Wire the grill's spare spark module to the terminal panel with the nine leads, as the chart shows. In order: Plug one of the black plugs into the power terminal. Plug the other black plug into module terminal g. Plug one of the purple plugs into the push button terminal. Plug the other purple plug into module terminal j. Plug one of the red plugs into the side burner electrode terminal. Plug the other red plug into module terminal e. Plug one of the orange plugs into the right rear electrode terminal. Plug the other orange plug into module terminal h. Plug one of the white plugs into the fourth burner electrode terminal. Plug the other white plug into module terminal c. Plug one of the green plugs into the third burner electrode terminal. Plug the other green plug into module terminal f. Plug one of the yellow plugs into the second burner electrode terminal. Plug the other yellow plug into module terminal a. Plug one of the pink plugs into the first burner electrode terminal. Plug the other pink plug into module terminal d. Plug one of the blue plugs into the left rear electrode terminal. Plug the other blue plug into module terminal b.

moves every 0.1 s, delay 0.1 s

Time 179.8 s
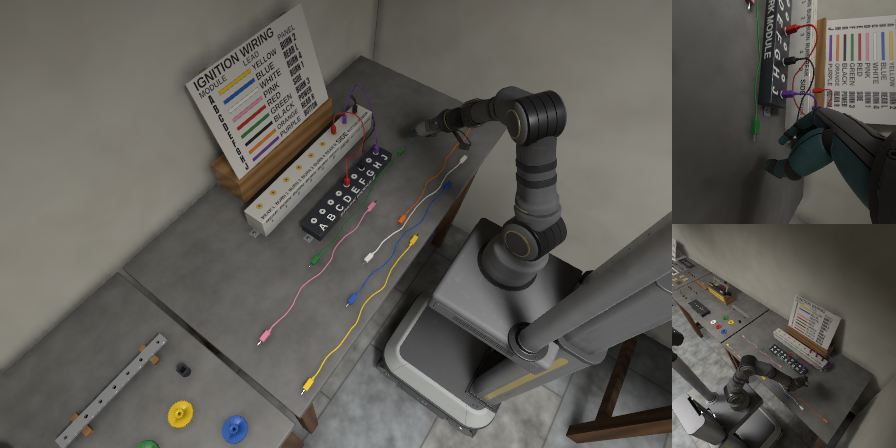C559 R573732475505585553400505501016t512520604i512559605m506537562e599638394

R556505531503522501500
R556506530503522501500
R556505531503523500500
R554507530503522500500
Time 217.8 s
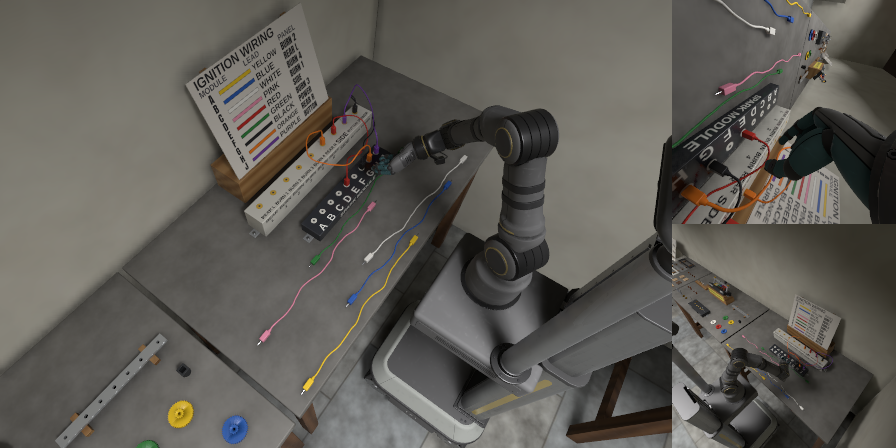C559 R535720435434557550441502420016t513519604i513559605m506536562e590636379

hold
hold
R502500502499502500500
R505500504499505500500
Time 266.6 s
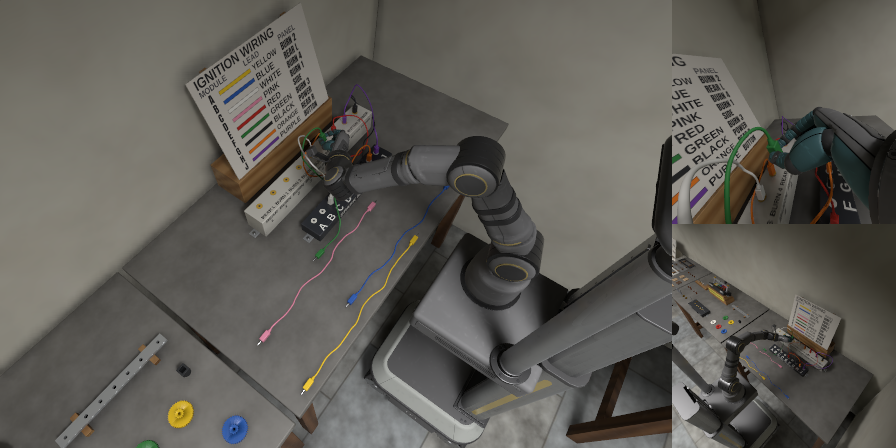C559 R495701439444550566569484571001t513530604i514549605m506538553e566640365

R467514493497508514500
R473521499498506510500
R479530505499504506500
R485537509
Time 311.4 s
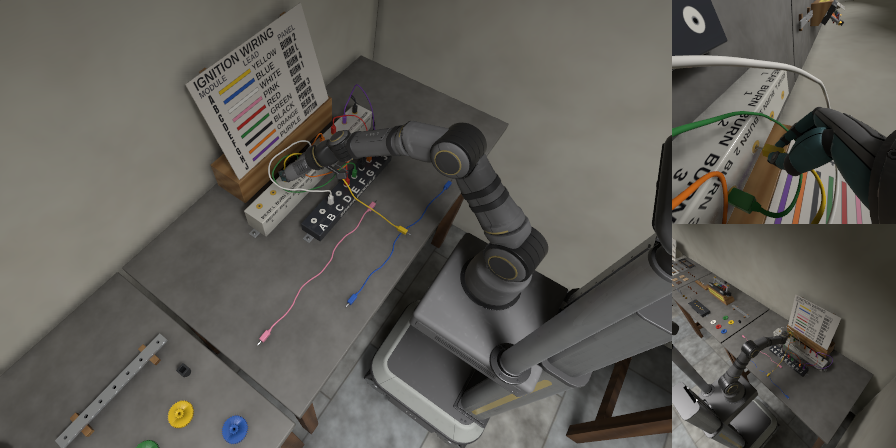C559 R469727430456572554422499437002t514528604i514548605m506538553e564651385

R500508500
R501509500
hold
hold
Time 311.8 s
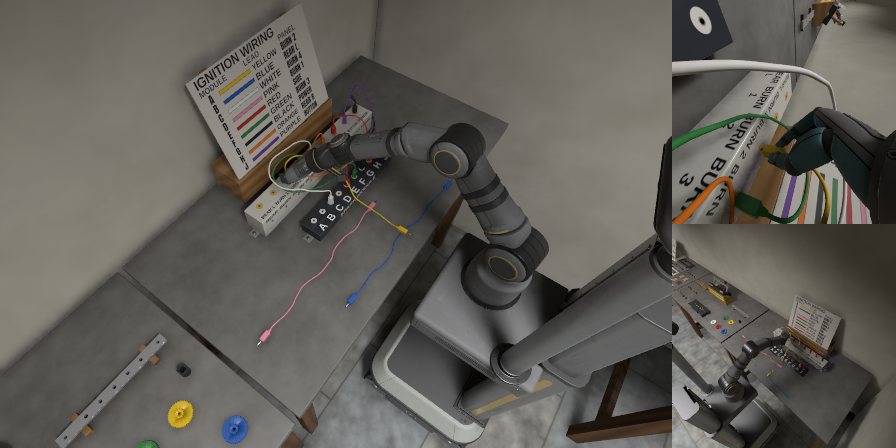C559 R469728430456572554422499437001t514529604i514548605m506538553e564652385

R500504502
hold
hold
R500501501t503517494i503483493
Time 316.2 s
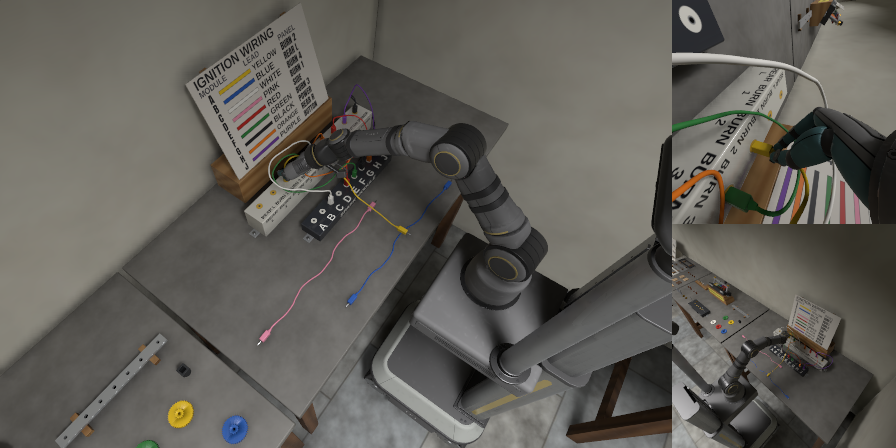C559 R469725430456572553422499437000t512532605i514545606m505537557e564651384

Rt502514495i502487495
Rt501508497i501494497m500500501
R500498502t501497499i500506500m500500504
Rt501489499i499513499m500500505
Rt500488499i499514499m500500505
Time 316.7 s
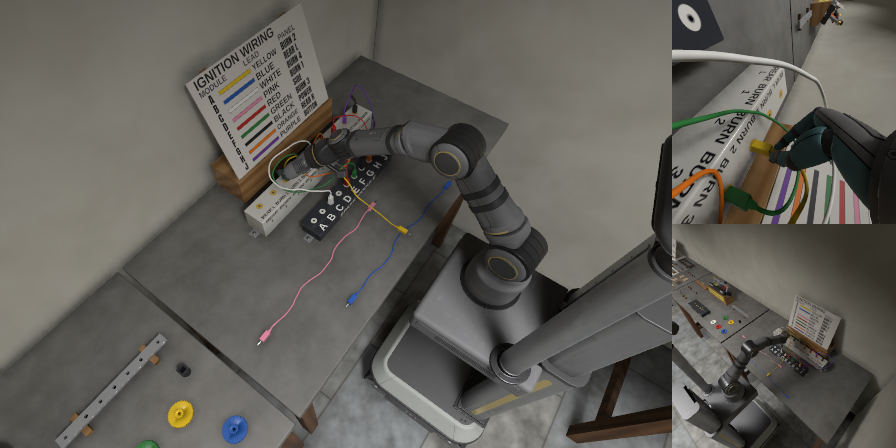C559 R469725431456572554422499437000t513530605i514547606m505537559e564651384

Rt500490500m500500502
R501500500t500495500i499505500m500500501
Rt500499500
hold
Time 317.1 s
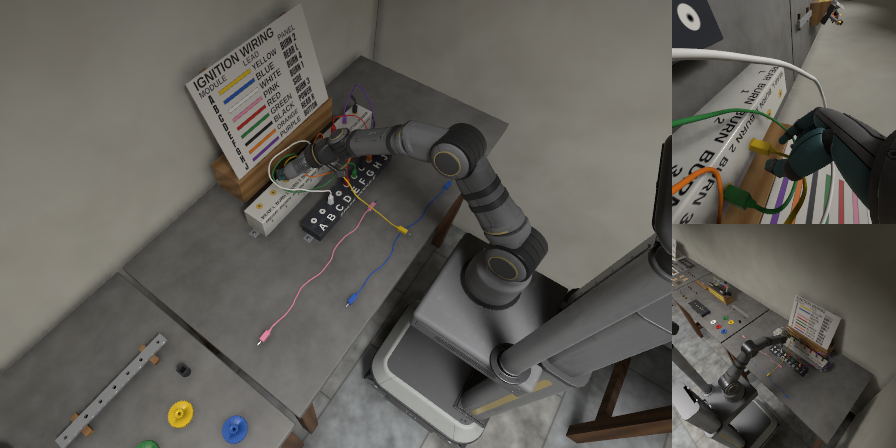C559 R469725431456572554422499437016t513519604i513560605m505537562e564651384

R501498499i500499500
R503496497
R506491493
R510485489
R513475484
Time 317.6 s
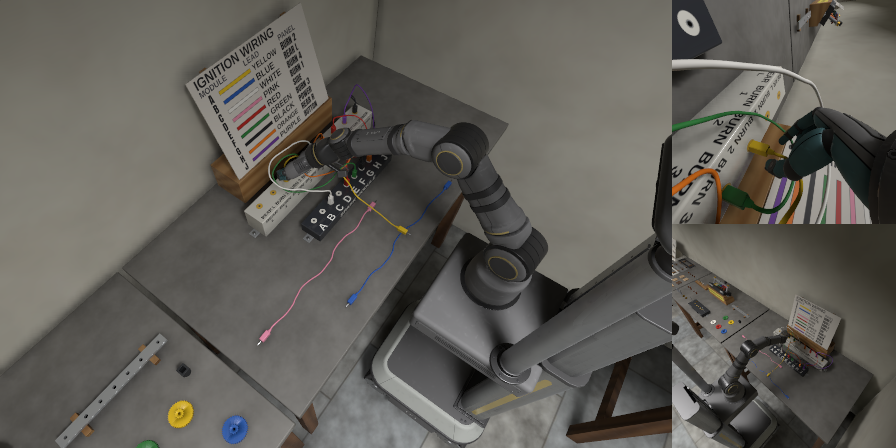C559 R470724430456572554422499437016t513520604i513559605m505537562e565649383

R517466481
R520461480499500498500
R523462482497499496500
R526469486495499492500
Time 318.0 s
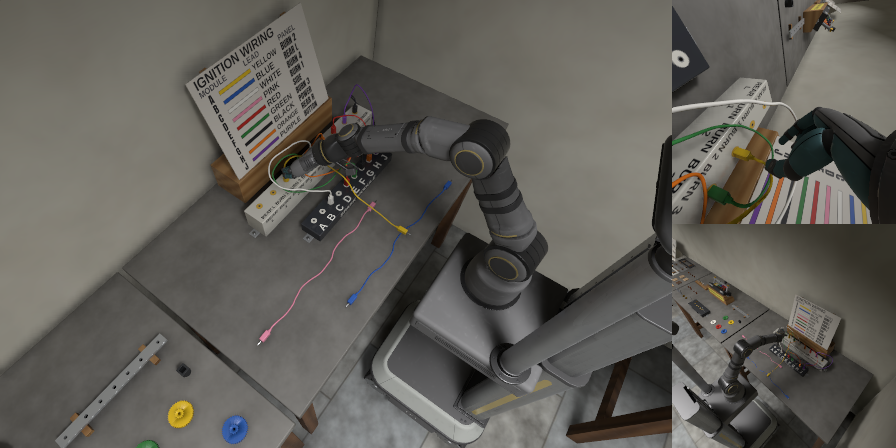C559 R476713423456572554422499437016t513520604i513559605m505537562e572641376

R529477490492498488500
R532487494490498485500
R535495497489498482500
R536499499488498481500
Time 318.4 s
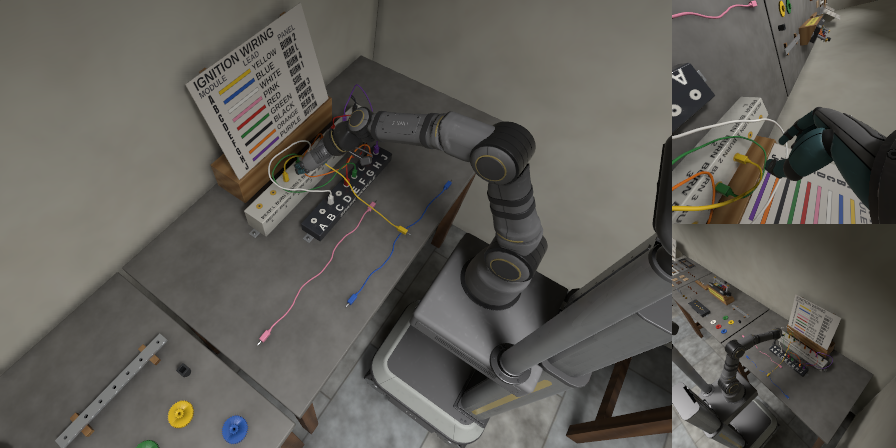C559 R486704418464581546424503436016t513520604i513559605m505537562e578635369

R537500500488498480500
R536501500487498480500
R536502499487498480500
R536505498487498481500
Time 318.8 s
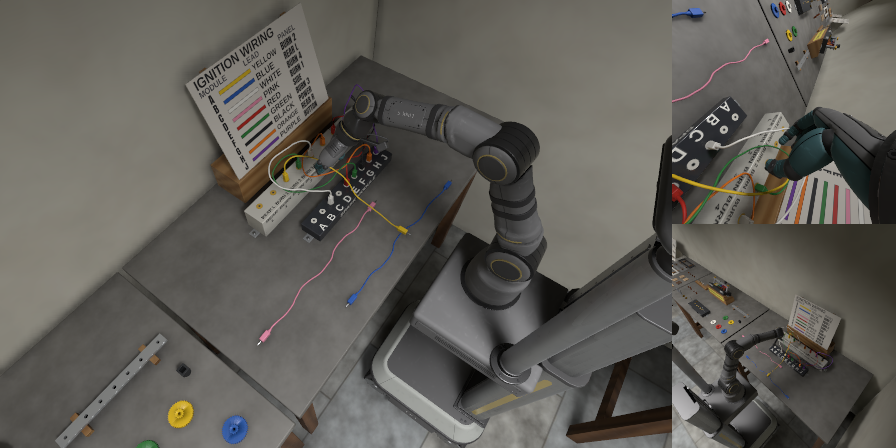C559 R500704417484593533427511433016t513520604i513559605m505537562e578635369

R535508497486497482500
R535515495485497483500
R534522494484497484500
R534528492483497485500
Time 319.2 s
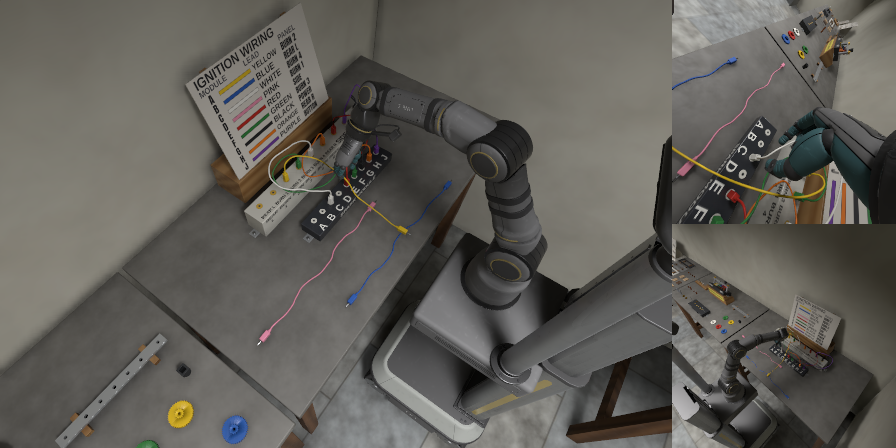C559 R513707415505598517432516428016t513520604i513559605m505537562e576637372

R533531491482497486500e493512518
R533533490482498486500
R533534490482498486500
R533534489482498486500
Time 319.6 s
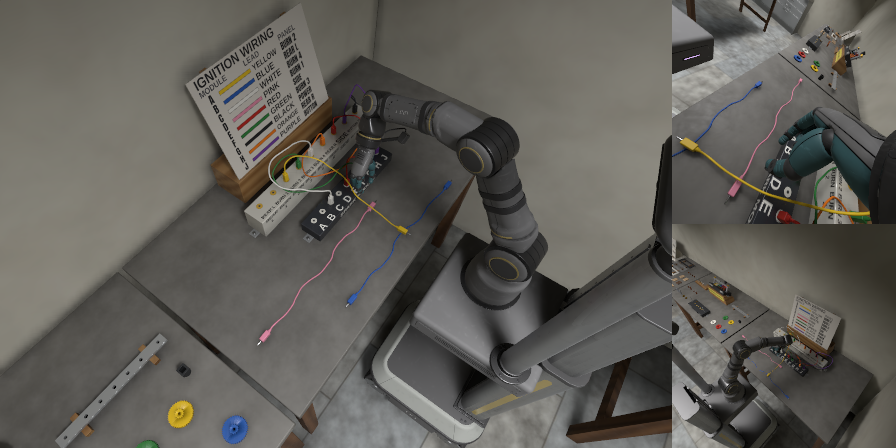C559 R526717411523597496438511423016t513520604i513559605m505537562e573641378

R533534489483497487500
R532535490484497488500
R530535490486498489500
R525533491489499492500
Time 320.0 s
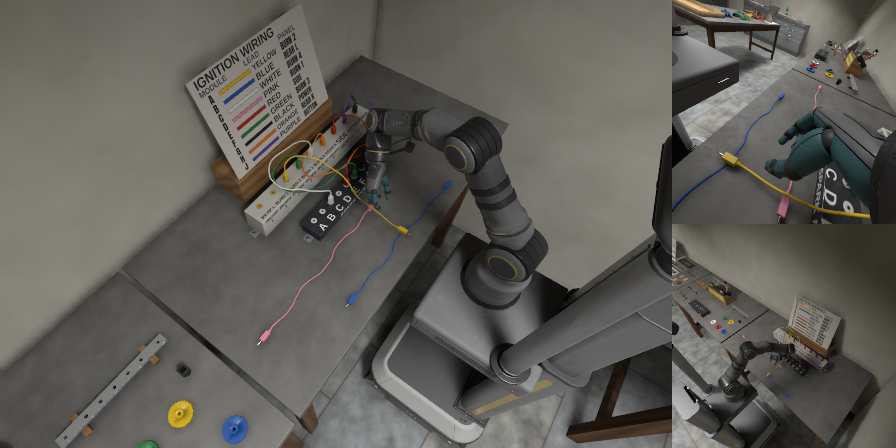C559 R539730407539589477441504419016t513520604i513559605m505537562e569647385

R519528492492499494500
R512521494
R507515496
hold
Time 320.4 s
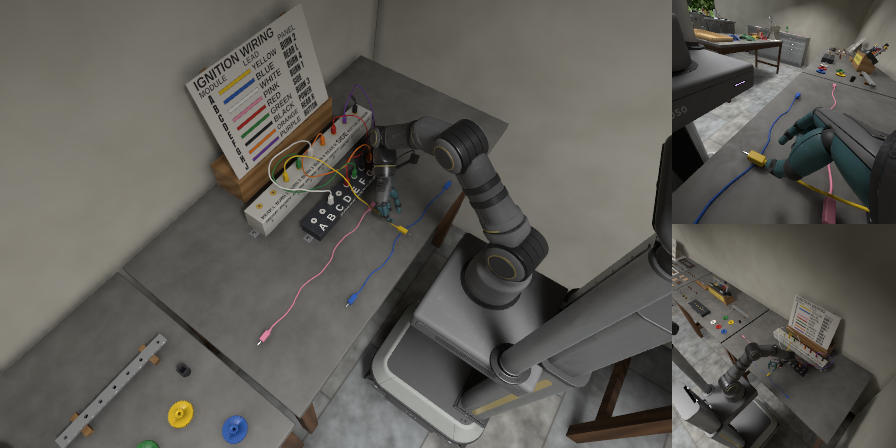C559 R547740404547582467443500418016t513520604i513559605m505537562e566654390

R501503499
R500500500
hold
hold
R503503498501500500500
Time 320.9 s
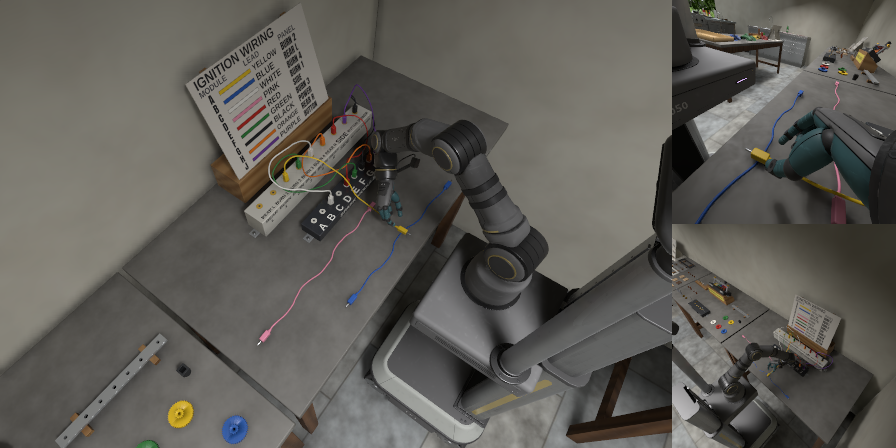C559 R547743403547582467443500418016t513520604i513559605m505537562e566654390

R506508495502500499500
R509514492502501499500
R510516491
R509515493
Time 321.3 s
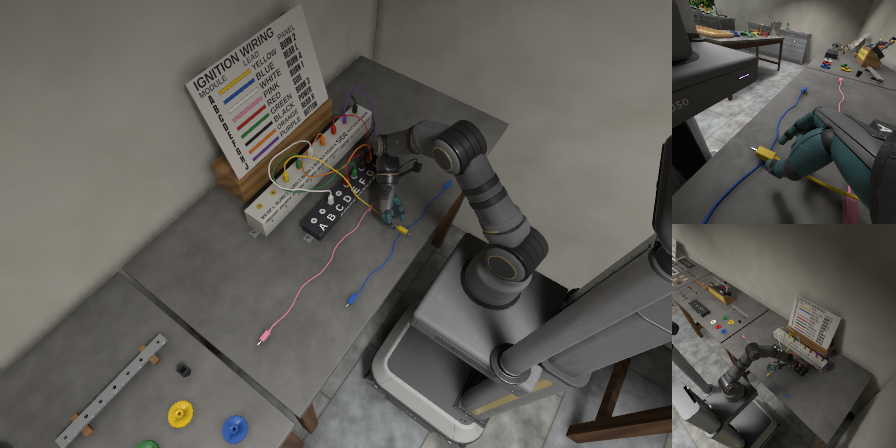C559 R550746401548582469442502418016t513520604i513559605m505537562e566654389

R507512495
R504507498
hold
R501500500
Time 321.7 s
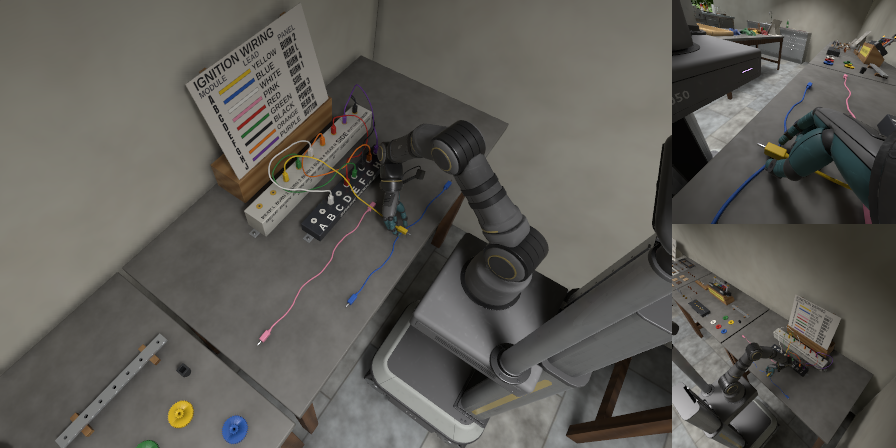C559 R552750399547582469442502419016t513520604i513559605m505537562e566655390

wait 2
Rt500502500i500498500
Rt500504500i500496500
hold
Rt500504500i500496500
Rt500503500i500496500
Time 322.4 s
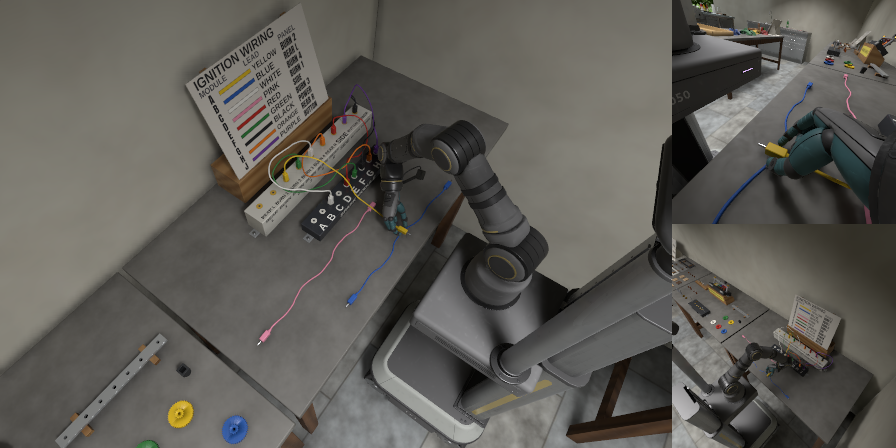C559 R552750399547582469442502419011t513523604i513556605m505537562e566655390

Rt500503500i500496500
Rt500503500i500496500
Rt500503500i501496500
Rt500504500i501496500
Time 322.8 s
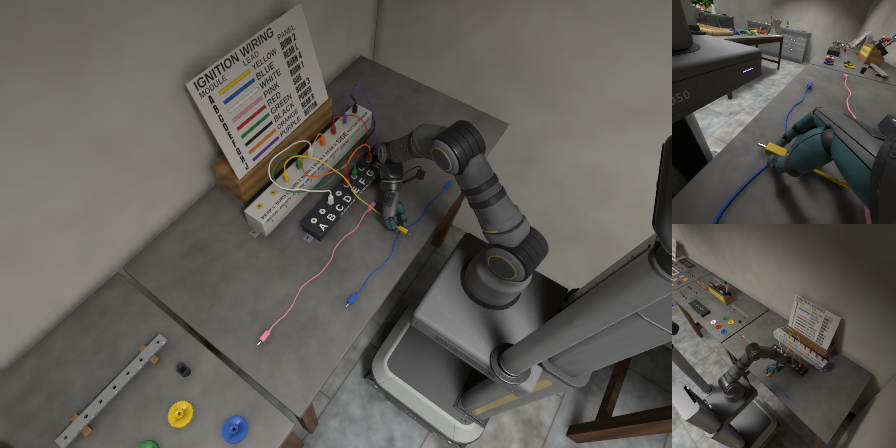C559 R552750399547582469442502419005t513526604i513552605m505537562e566655390

Rt500501500i500499500
Rt501508497i501492497m500500499
Rt502516494i503483493m500500497
R500499501t502522490i504478489
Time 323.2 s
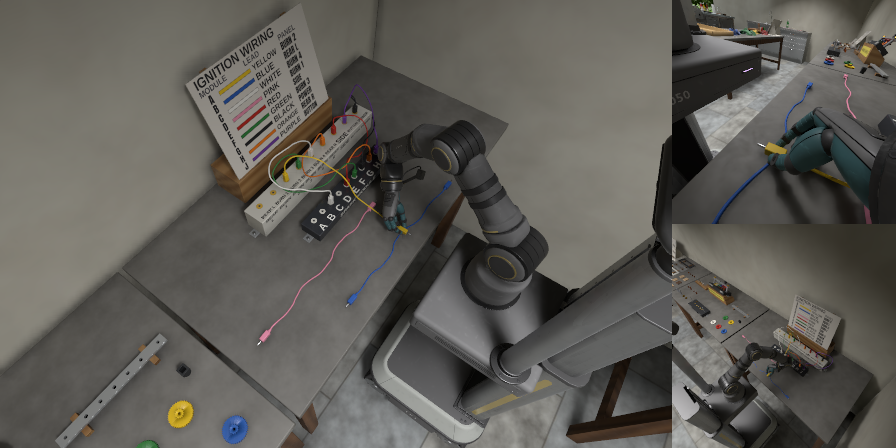C559 R552750399547582469442502419004t513527605i513551606m505537562e566655390

R500496501m500500497
R499491501501500500500i503478490m500500497
R496485501501500501500
R493481501502499503500t503521492m500500497
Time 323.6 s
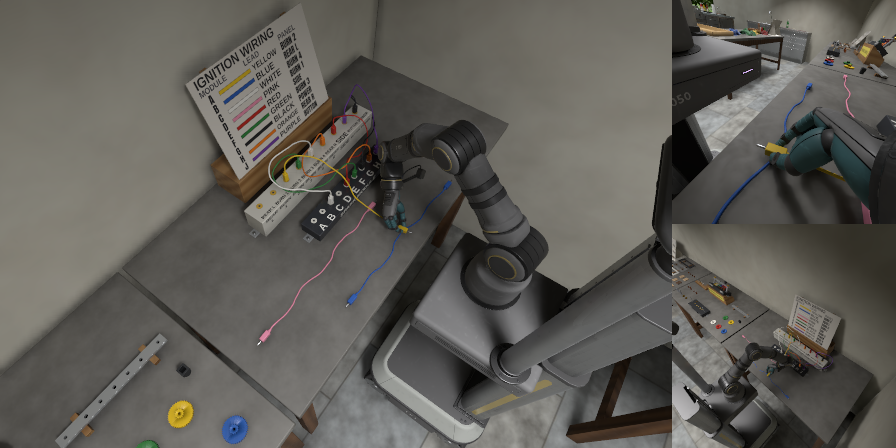C559 R552749399547582469442502419001t512529603i514549605m506537558e566654389

R490479500504499507500
R487480499506498511500e514481489
R484483497507498514500t504521491m500500498
R482487497508497517500
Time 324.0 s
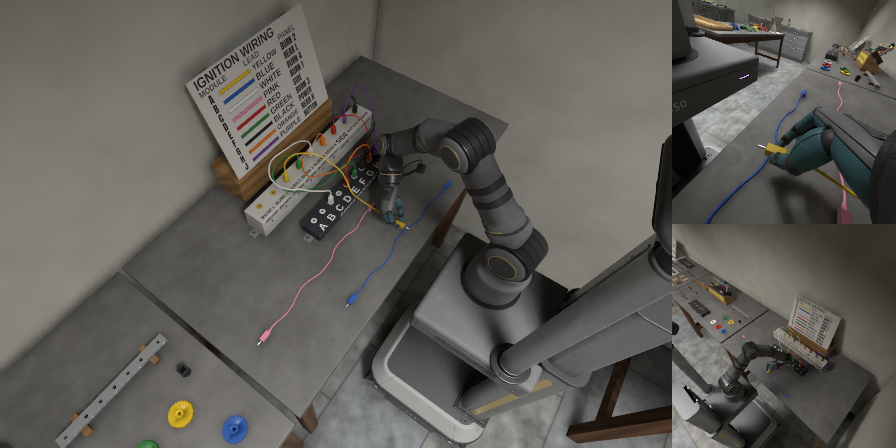C559 R548742399541587473443502418001t512529604i513549605m506537555e569648386

R481490496509497518500
R480492496510497519500m500501498
R481492496510497519500
R480492495510497520500
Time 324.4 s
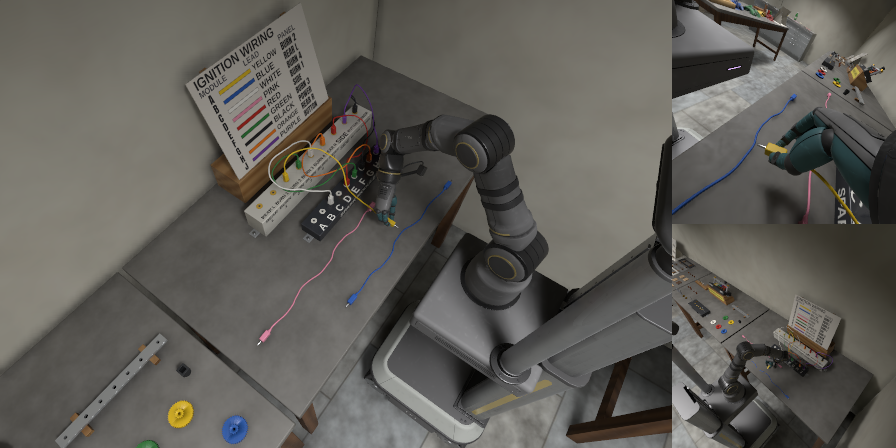C559 R541738398522596485446499416001t513529604i513549605m506537553e574642381

R480492495510497519500
R480492496510498519500
R481492496510497519500
R481492496510497519500
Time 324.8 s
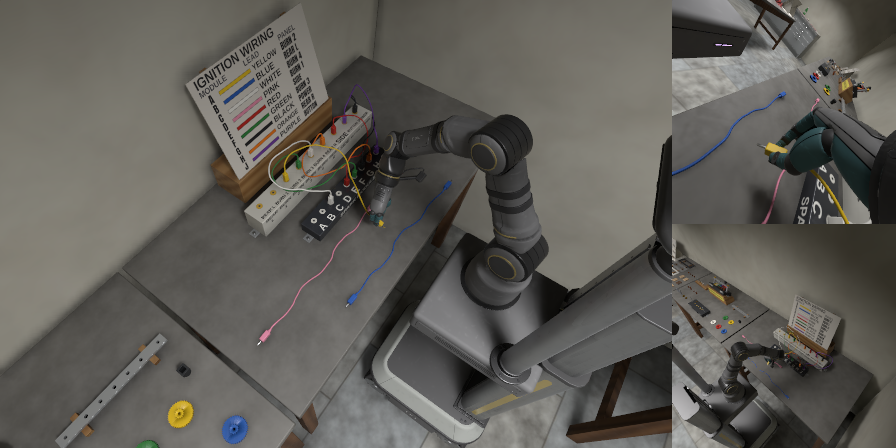C559 R533736397498600498450497414001t513529604i513549605m506538552e579637376

R481493496510497519500
R481493496510497519500
R481493496510497520500
R480493496510497520500
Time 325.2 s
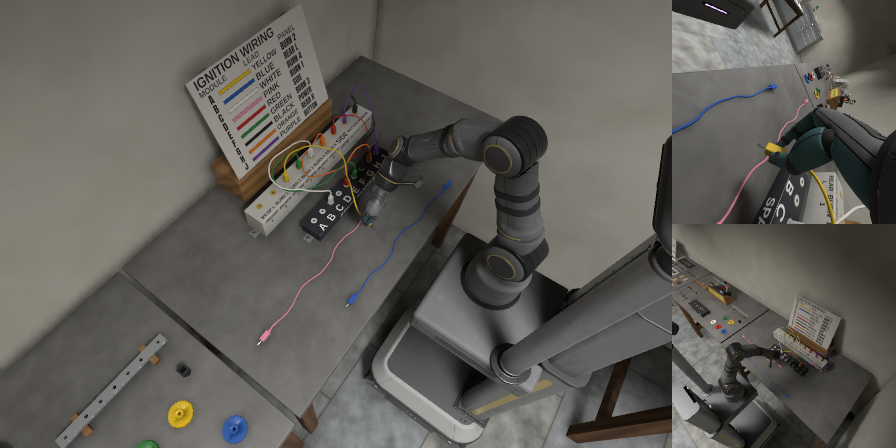C559 R525733396474596509454496411001t513529604i513549605m506538552e583634372

R480494496510497519500
R480494496510497519500
R480494496510497519500
R480494496510497519500
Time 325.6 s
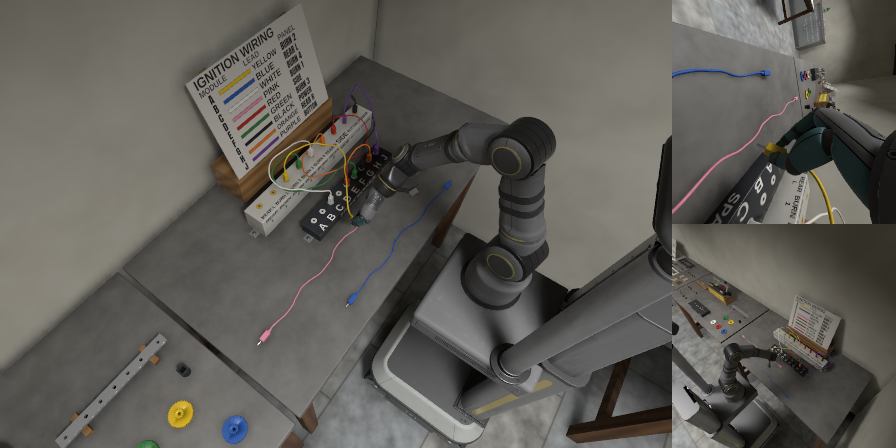C559 R517730394452585520458497409001t513529604i513549605m506538552e585633370

R480494497510497519500
R479496499509498518500
R477499503508498516500
R474503507507498512500
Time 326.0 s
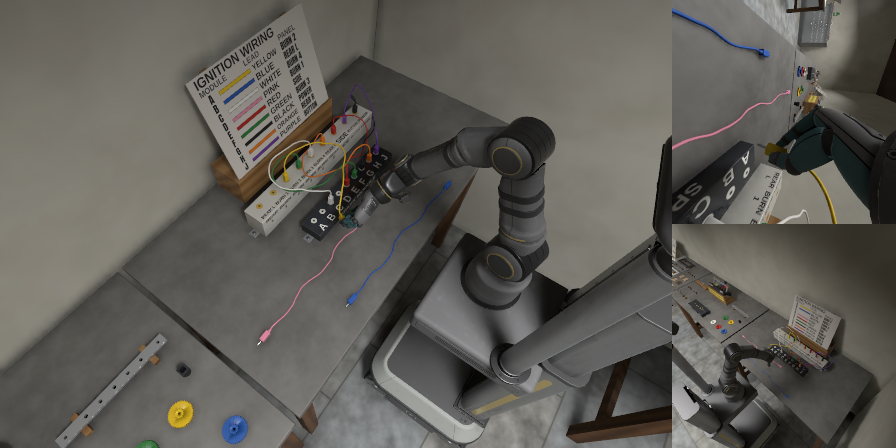C559 R509728393432569527462499408001t513529604i513549605m506538552e584634371

R471507513505498508500
R469511516502499505500
R471513518
R475512516
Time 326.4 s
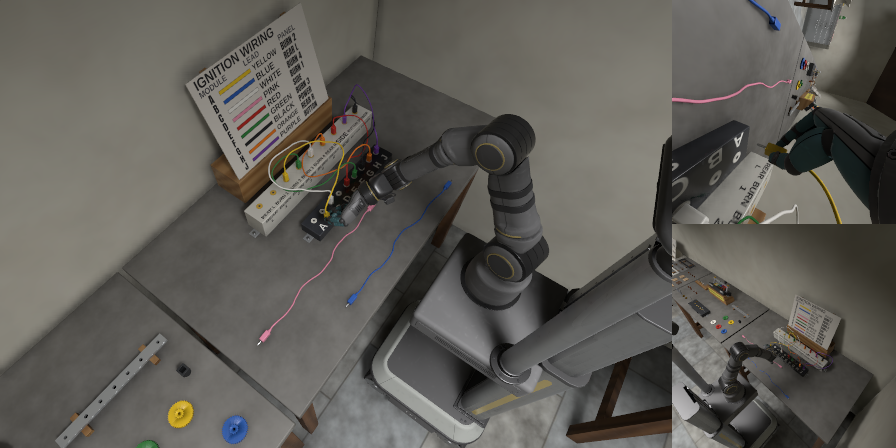C559 R498730397424558530464500407001t513529604i513549605m506538552e578638377

R483509512
R489506508
hold
hold
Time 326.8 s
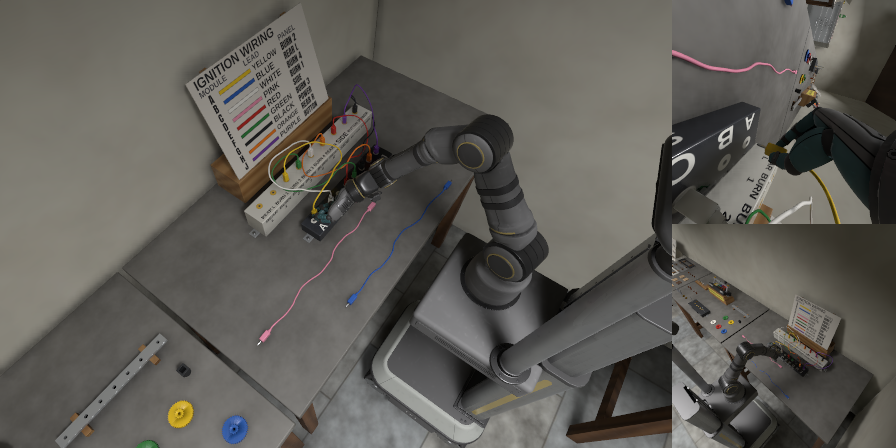C559 R491733401424558529464500407001t513529604i513549605m506538552e573643382

R500500501501500500500
hold
hold
hold
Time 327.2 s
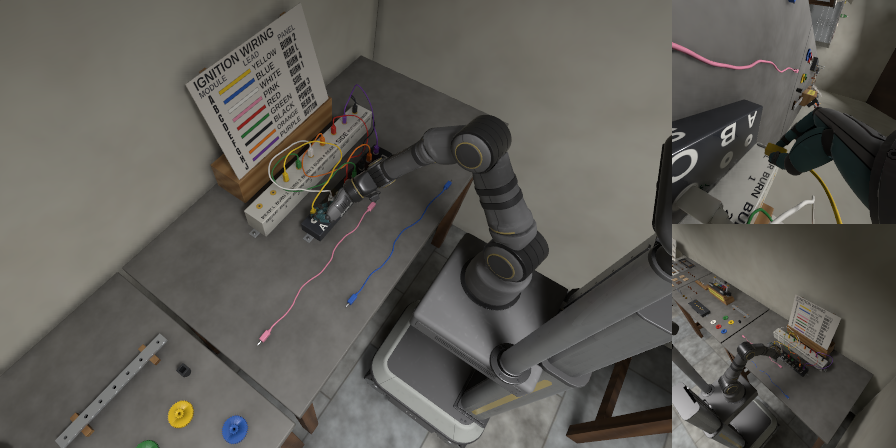C559 R490734402424557530464500407001t513529604i513549605m506538552e573644382

hold
hold
hold
hold
R500503500499500501500
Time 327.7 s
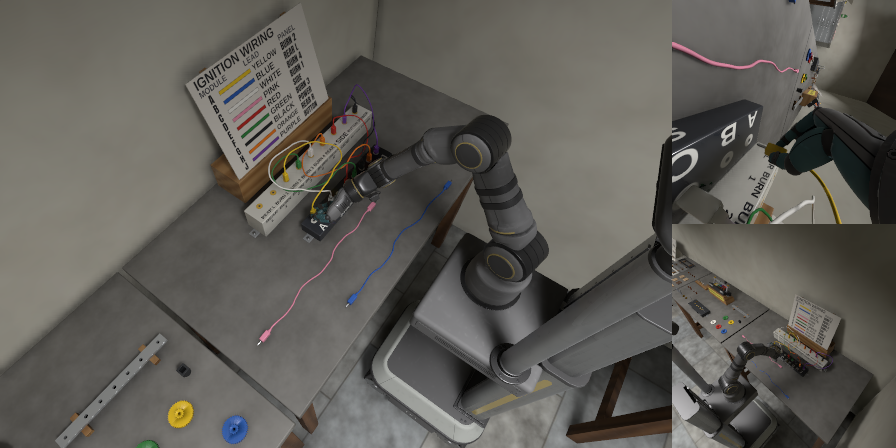C559 R490734402424557530464500407001t513529604i513549605m506538552e573644382

R500505501498500503500
R500506501
R500505501
R500505500
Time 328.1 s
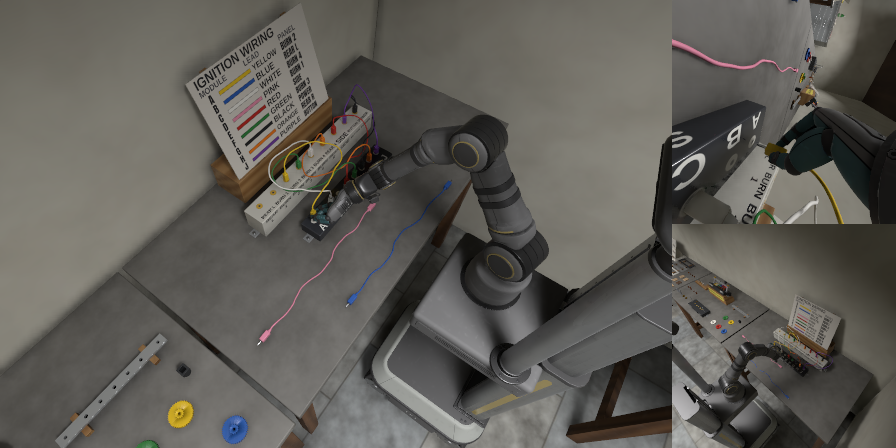C559 R490735402422556529464498407001t513529604i513549605m506538552e572645384

R500505500
R500505500
R501506501
R501507501
